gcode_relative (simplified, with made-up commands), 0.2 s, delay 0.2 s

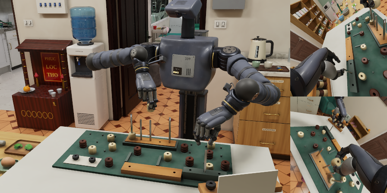R 515 -12 196, 0 0 -100, 75 66 0, 25, tips 15 26 125, 23 68 125, 6 66 125, -10 43 56, -22 42 51. L 659 255 158, 4 -8 -100, -54 84 -9, 14, tips 15 -27 124, 15 -67 126, 6 -43 74, -10 -40 66, -22 -39 60. Base. Camera 1492 432 630, -85 -40 -35, -43 90 -2

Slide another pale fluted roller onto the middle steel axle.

T1 G91 G1 X0.0 Y0.0 Z0.0 A0.0 B0.0 C0.0 S10.7
T2 G91 G1 X0.6 Y0.0 Z-0.2 A0.2 B-0.1 C-0.1 S13.4
